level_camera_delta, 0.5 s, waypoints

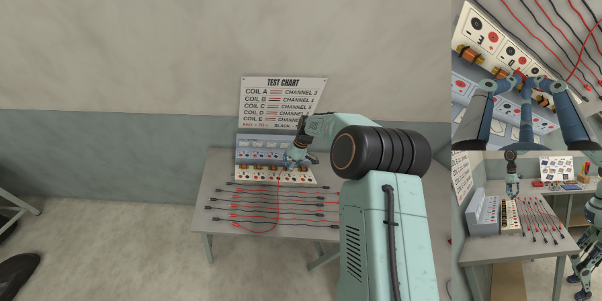R 323 569 522, -4 100 2, -99 -4 -13, 6, tips 0 -18 147, 7 2 143, -7 3 143. Base. Camera 691, 0 66 75, 100 0 0

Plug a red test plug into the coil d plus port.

R510502500500527563494t500501500i493498496m508500496 B500500500
